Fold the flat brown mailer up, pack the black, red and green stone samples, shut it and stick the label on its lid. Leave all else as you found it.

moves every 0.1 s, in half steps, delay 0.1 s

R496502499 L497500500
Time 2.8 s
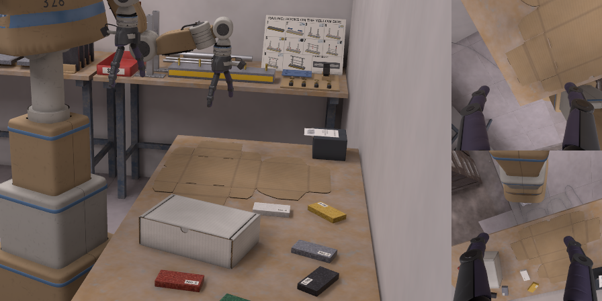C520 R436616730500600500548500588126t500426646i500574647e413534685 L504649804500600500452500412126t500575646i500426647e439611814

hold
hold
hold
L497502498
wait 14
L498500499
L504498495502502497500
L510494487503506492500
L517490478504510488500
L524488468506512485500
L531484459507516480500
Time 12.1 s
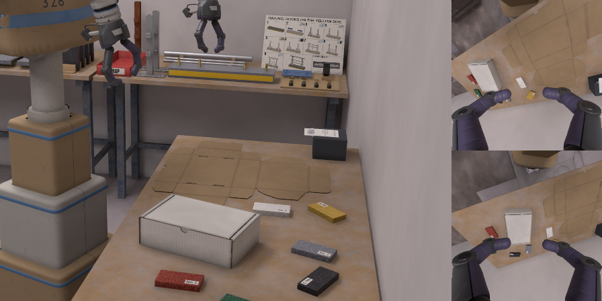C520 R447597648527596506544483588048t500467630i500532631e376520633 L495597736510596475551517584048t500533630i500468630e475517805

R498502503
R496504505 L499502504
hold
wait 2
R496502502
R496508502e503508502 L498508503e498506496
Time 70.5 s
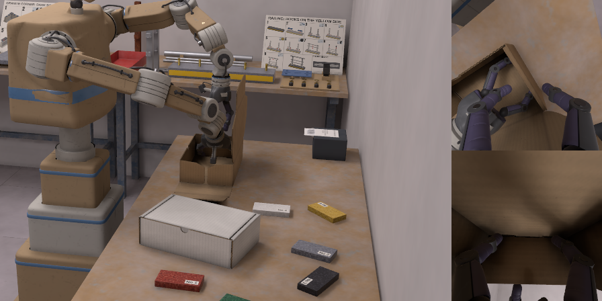C520 R503689775510570571401500514086t500449646i500552647e456616694 L503668779500600498568502573053t500535646i500465646e472582821

L500496503498558499500
Rt500497500 L500498503498558499500
L500500503498558499500
Ri500493501 L499504502498560499500
L499504502500558497500
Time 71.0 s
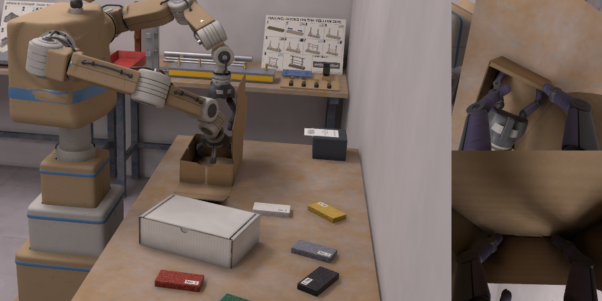C520 R503689775510570571401500514086t500449646i500551647e456616694 L504667779499600497597501526054t500535646i500465646e471579821

Ri500493500 L499506502500558497500
L499508502500558497500
L499510504498540499500
Rt500497500i500493501 L499510504500516500500
L499508502500504500500
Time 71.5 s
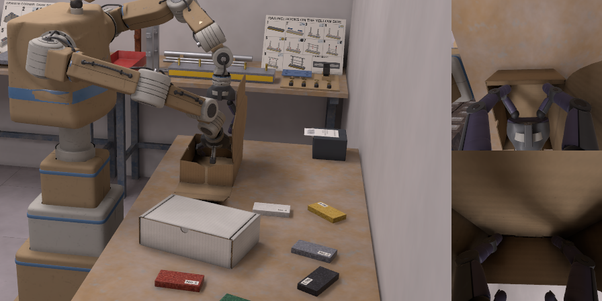C520 R503689775510570571401500514086t500449646i500551646e456616694 L504668779499600497599500486054t500535646i500465646e470578821

Rt500497499
Ri500492501 L499504502
hold
Rt500497500
Ri500492502
hold
Rt500498501 L498502506
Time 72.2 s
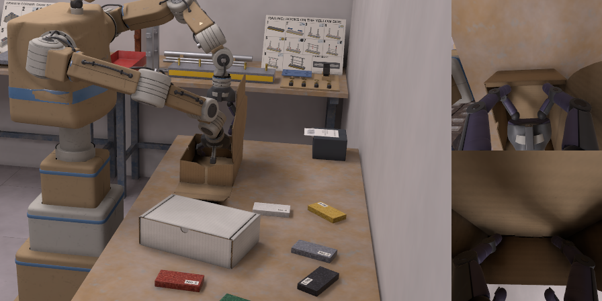C520 R503689775509570571401499514086t500448645i500551646e456616694 L504669779500600497599500485054t500535646i500465646e470578820

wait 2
L500502503
Ri500491501
L499504502
L499510502
L499514502
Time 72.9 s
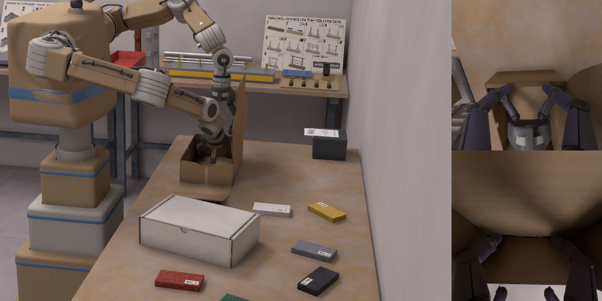C520 R503689775510570571401499514086t500449646i500551647e456616694 L504669779500600497599500485054t500535646i500465646e470579821

L499514502
L499516502
L499518502i500500501
L498520503t500501501
R499518504
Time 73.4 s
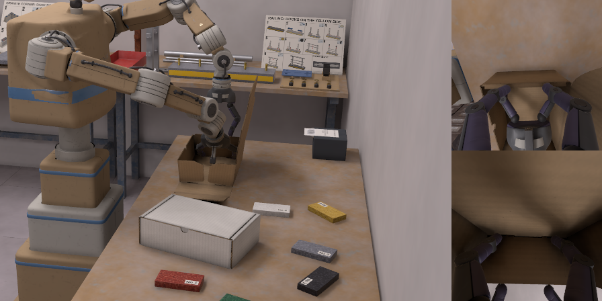C520 R503689775510570571401500514086t500448646i500551647e456616694 L504670779499600497599500485054t500535645i500464646e470579820

R500516510
R500514513 L498520503t500502501i500501502
R501514516t500499500
L498522503
R501514516t500499501 L498526503i500501502
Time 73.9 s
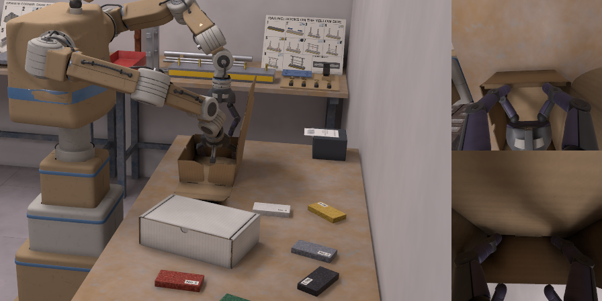C520 R503689775510571570401499514086t500448646i500551646e456615695 L504670779500600497599500485054t500535646i500464646e471579821

R500514513 L498528503
Rt500500501 L498530503t500503501i500501503
R501514508
R500514507 L498532503
Lt500503501
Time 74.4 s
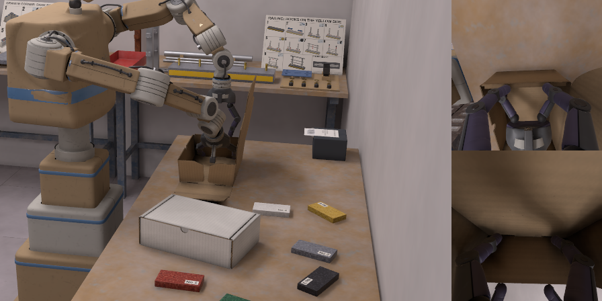C520 R503689775510571570401500514086t500448646i500551646e456615695 L504670779499600496599500485054t500535646i500464646e471580821

hold
Lt500504501
hold
Rt500501500
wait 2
Rt500501500 L500534507i500501503
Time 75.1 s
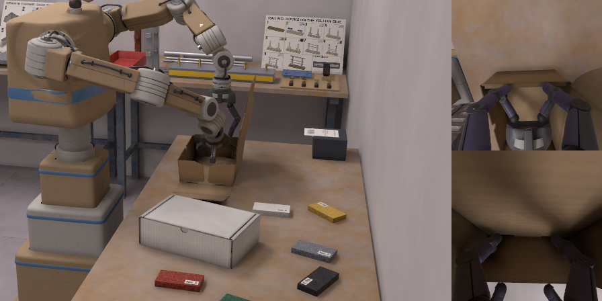C520 R503689775510570570401500514086t500448646i500550647e456616695 L504670779499600496599500485054t500535646i500464646e471580820

L498534509t500504501
hold
Rt500502500 Lt500504501
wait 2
R499508502 L498520506t500507501i500497503
R498502496 L499508504t500511501i500494503
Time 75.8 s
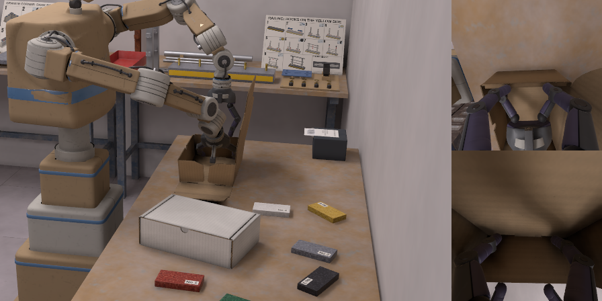C520 R503689775509570570401499514086t500448646i500550647e456616695 L504670779499600496599501485054t500536646i500465646e471580821

R499496492t500503500 L499498502t500511501i500492503
R498490489i500494501e502474481 L496492502i500492502
R495490494t500501500i500498500e501476486 L493494502t500498499i500493500
Rt500499500i500505499e502484497 Lt500495499i500497499
Ri500506499 Li500501498
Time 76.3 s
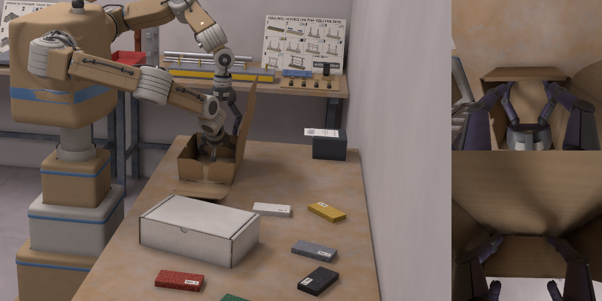C520 R503688773510571570401500514076t500450646i500543648e456613692 L504669779499600497599501485072t500546647i500457649e470578821

Ri500506499 Li500503498
Rt500499500
Rt500499500 L497502500
R498504499
Rt500499500 L496502499
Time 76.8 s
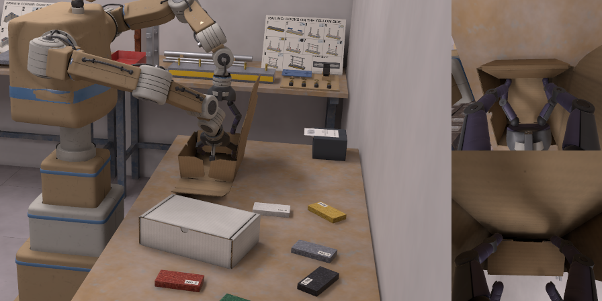C520 R503688773510571570401500514084t500449646i500550646e456613691 L504669779499600497599500485066t500542646i500459647e470577821

hold
hold
hold
hold
hold
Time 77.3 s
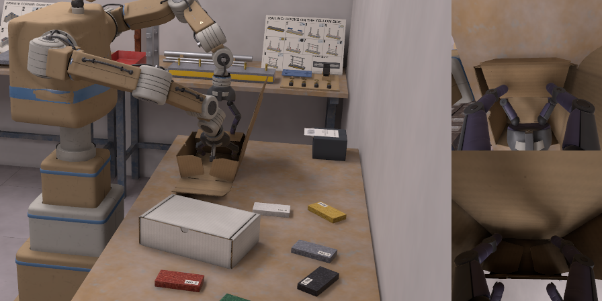C520 R503688773510571570401500514085t500448646i500550646e456613691 L504669779499600497599500485066t500542646i500459647e470577821

L498496506500472500500t500497500i500503500
L499490512499444502500t500496500i500506500
L498490516500434503500t500484498i500524496
L498492516499434504500t500471493i500540487
L496494515498434506500t500502500i500496500
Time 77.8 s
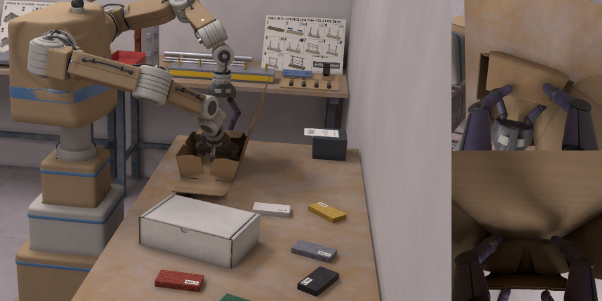C520 R503688773510571570401500514085t500448646i500550646e456613692 L504666782499600496595502531027t500525644i500482643e471578825

L498498513496434505500
L498500513496434505500
R497502500 L496502512496436505500
L497504510496434505500
L497508510494434508500
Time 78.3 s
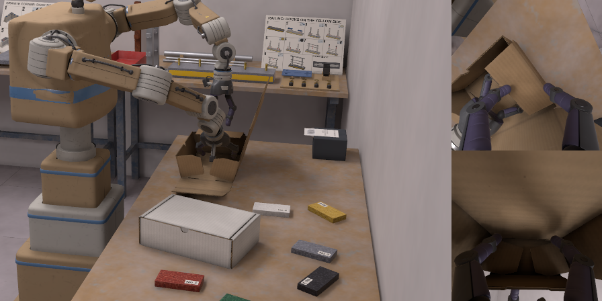C520 R503688773510571570401500514085t500448646i500550646e456613691 L504666785499600491559508580056t500537646i500464646e474582833

L496516515484440511500
L496526515476446512500
L497534510476460512500
L496544505480472510500
L496548495489486504500
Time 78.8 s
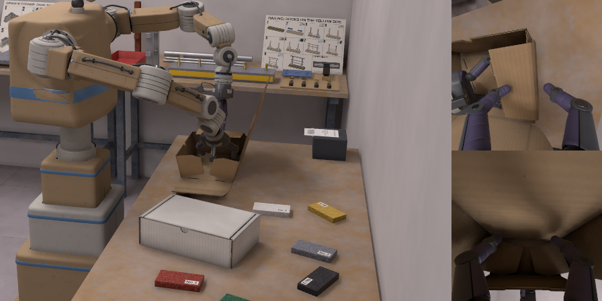C520 R503688773510571570401500514085t500448646i500550646e456613691 L504672787495596473517528594058t500537646i500463646e475593848

L496550489
L497538490t500492499i500515499
L495530496
L496528499t500496500i500513501
R500504497
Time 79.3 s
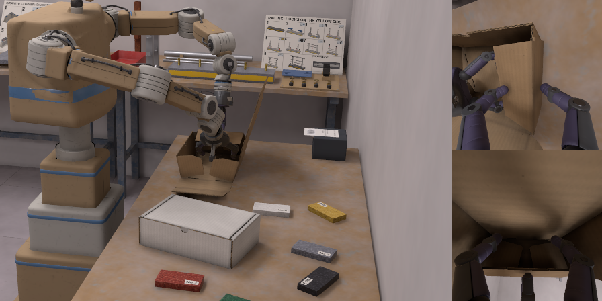C520 R503688773510571570401500514085t500448646i500550646e456613692 L504676785496594468515533593053t500531645i500461644e475597849

R496506482500502500500 L496528502i500511502
R491508468500504500500 L496530502
R492514474 L496532499516500499500
R497520488 L495536496521500499500
R500518493t500501500 L496546499525500497500
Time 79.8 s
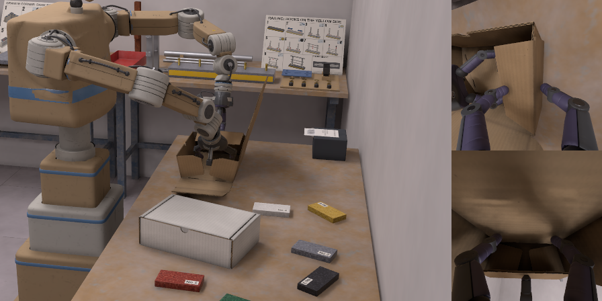C520 R501689769511570570401500516085t500448646i500550646e455614687 L504677784495595468516532593053t500532645i500462643e475597848

L496554505527498498500
L497558508527498498500
R503504500500500500500 L501504498500500500500i500509506
Ri500501501 L503502500
hold
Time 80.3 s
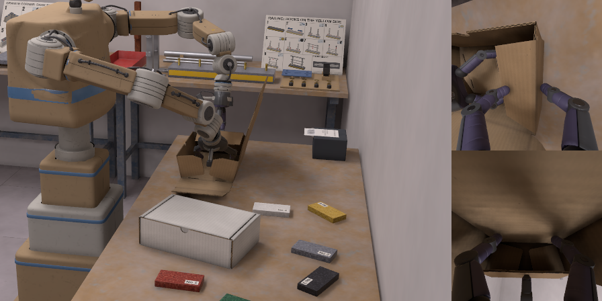C520 R502689769511569571401499516084t500451646i500551646e455614687 L504677783495595469515531594051t500532646i500464645e476597846

hold
Rt500498500
R497500498497500500500t500498500i500499500 Li500507500
R494480488483500502500
R491454478472500504500
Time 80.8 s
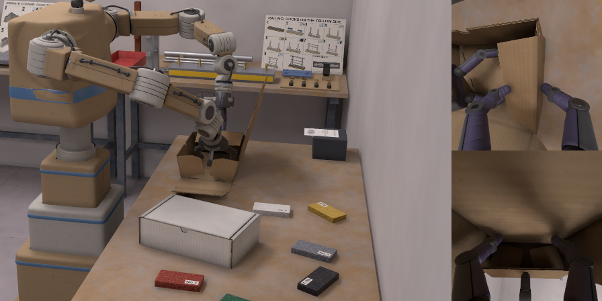C520 R502688767511573567401499517085t500449646i500551647e456611687 L504677783496596471515529594051t500533646i500465645e476596846

R492428471478500503500
R493414467489500502500t500494500i500506500
R490414457t500493500i500507500
R487426445t500494500
R484456425504498501500
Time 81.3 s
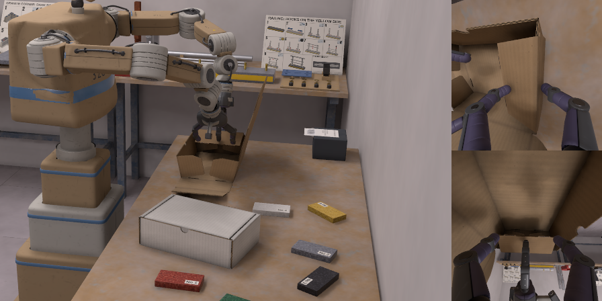C520 R499667756510580559401500517097t500443646i500556647e454593677 L504677783496596471515529594051t500533646i500465645e476596846

R480484407508498499500e461482415
R478498400511500498500i500501500e454492412
R478502400511500498500e449500421
R479506401511498498500e449506429
R480512407513498500500t500494500i500506500e452510438
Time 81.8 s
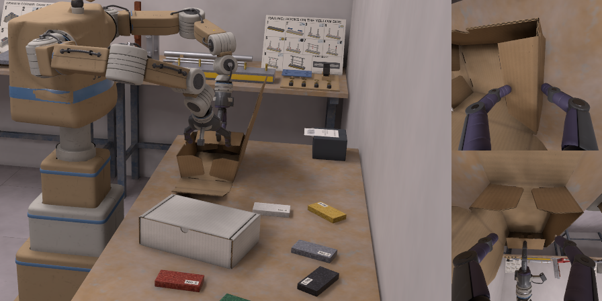C520 R494664730512574566401500517099t500442646i500558647e441593654 L504677783496596471515529595050t500533646i500466645e476596846

R486538432513500500500t500485500i500515500e467524460
R494566458514500498500t500487500e483542482
R500582480512500497500t500492500e498552499
R502578491510500497500
R501550498
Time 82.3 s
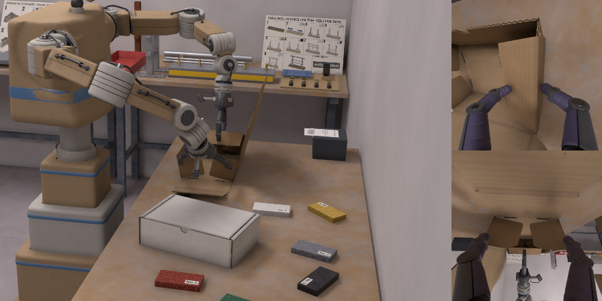C520 R493680719512565575401500516126t500426646i500573647e437605650 L504677783496596471515529595050t500533646i500466645e476596845

hold
R499502502
hold
R499502502500500500500
hold
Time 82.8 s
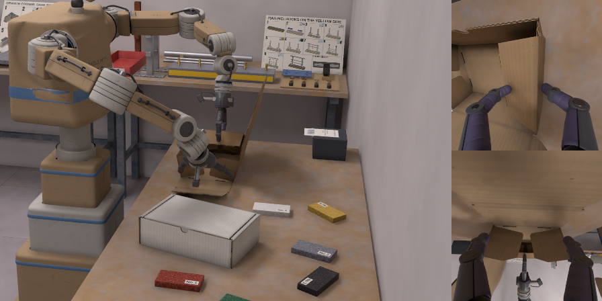C520 R493682718513565575401500516126t500426646i500573647e437607650 L504677783497596472515529595050t500533646i500466645e476596845

Rt500488493i500512493
Rt500476484i500525485
Rt500474481i500527483
Rt500484487i500519487
hold
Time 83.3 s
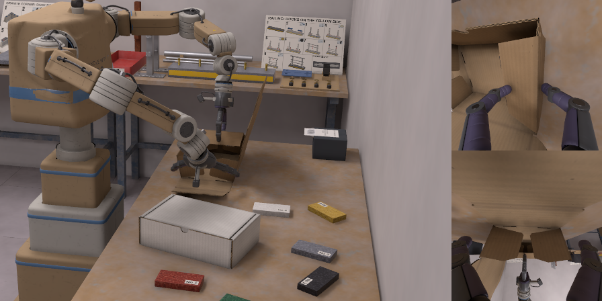C520 R493682718512565575401500516126t500400628i500599631e437607650 L504677783496596472515529595050t500533646i500466645e476596845

hold
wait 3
R503508522503500500500
R507514543
R508516549503500500500
R506512545504500498500
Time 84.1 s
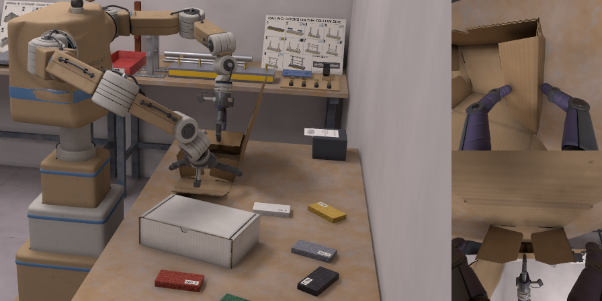C520 R494684724512564576401500516126t500399627i500601630e440610654 L504677783496596472515529595050t500533646i500466645e476596845

R504508541506500499500
R503504535507500498500i500500501
R501498521510500497500t500504503i500493505
R501492508511502498500t500505504i500498501
R501490506511502498500t500504503i500494505
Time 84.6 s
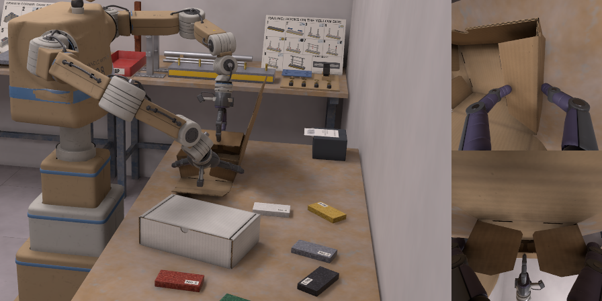C520 R495685732513559580401500516126t500399627i500602629e441613656 L504677783496596472515529595050t500533646i500466645e476596845

R500490507511500498500t500502501
R500490507510500500500t500501500i500494505
R501490508509502502500
Rt500501501
R500498503 Lt500493499i500506500
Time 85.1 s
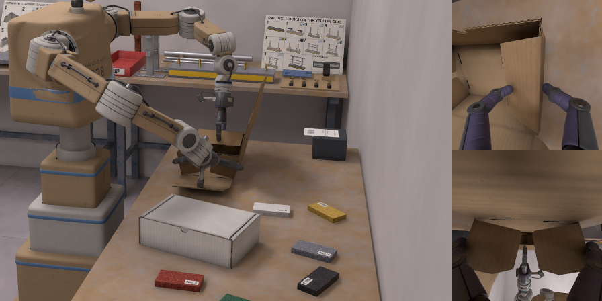C520 R496682733513551585401499516126t500401628i500601630e439616655 L504677784496596472515528595048t500534646i500469645e476596845

L496504499
R500500503500500500500
hold
R499500504500502500500
hold
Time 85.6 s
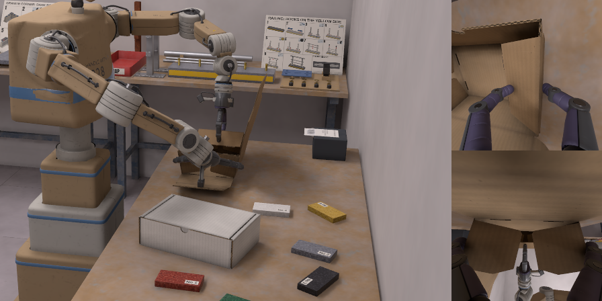C520 R496682733513550585401499515126t500401628i500600630e439616655 L504677784496596472515528595047t500534646i500470646e476596845

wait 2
R499502502 Lt500497500i500503500
Lt500501500i500501500
R498502499t500503502i500493505 Lt500502500i500498500
R498502499 Lt500504500i500495500
R498504499 Lt500504500i500495500
R498504496t500504503i500494504
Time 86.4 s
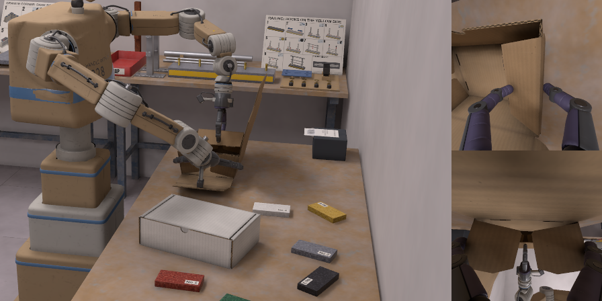C520 R496682733513550585401499516126t500402629i500599631e439616655 L504677783496596473515528595054t500538646i500467646e476597845

Ri500493505 Li500498500
R497502498t500505504i500492505 Lt500499500i500498500
Rt500506504i500491505
R498502499t500506504i500491506
Rt500508505i500490506
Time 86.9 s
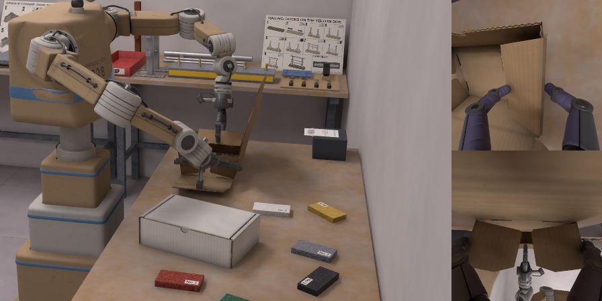C520 R495682732514550585401499516126t500404630i500595634e439616654 L504677783496596473516528595058t500539646i500464645e476597845

Rt500508505i500489506
Rt500508505i500489506
Rt500509506i500488507 Li500501500
Rt500512507i500485507
Rt500512507i500483507 Lt500498500
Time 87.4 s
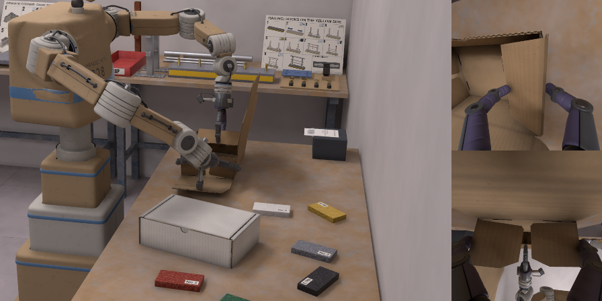C520 R495682732514550585401499516126t500409634i500590637e438616654 L504677783496596473516527595058t500539646i500464645e476596845

Rt500512507i500482507
Rt500511506i500483507
Rt500512506i500483507
Rt500507504i500490505 Lt500496500i500505501
R500506503497500500500t500501501i500498501 L496502505496500502500t500491499i500512499
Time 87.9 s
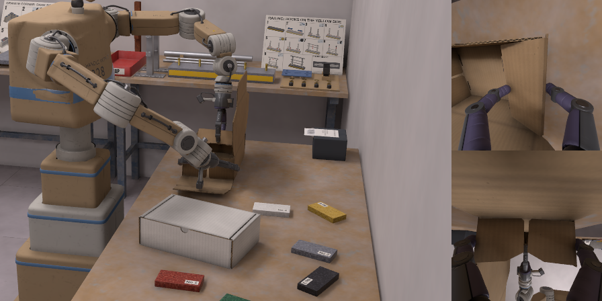C520 R495682732514550585401499517126t500413637i500585639e438616654 L504677783496596473516527595058t500539646i500465646e476596845

R500510503493500500500t500500499i500500499 L497500508493500502500t500483497i500523495
R503510502493498500500i500499500 L497500508493500502500t500476494i500530490
R502508501493498500500 L496500505t500485496i500517495
Rt500496498i500502499 L496504502500500500500t500487498i500507500
Rt500502502i500493505 L497506500506500499500t500495500i500499502
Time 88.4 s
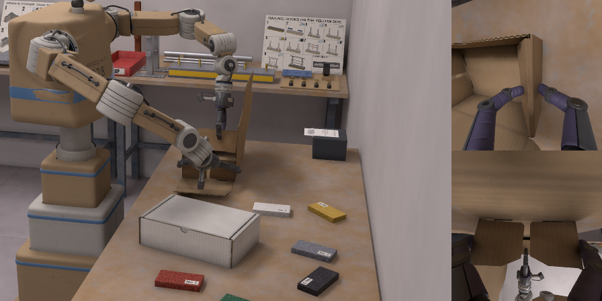C520 R496684731513555583401500516126t500408634i500590635e440615655 L504677785495595470515531594020t500525644i500489641e475597848

Rt500510506i500482509 L496506499508500499500t500501500i500498500
Rt500518510i500472512 L497508498508500499500t500502500
Rt500515508i500475511 L497518500507502498500t500503499i500497499
R500502503500502500500t500510505i500482507 L498522503507502498500t500501499i500496500
R500504503t500505503i500491505
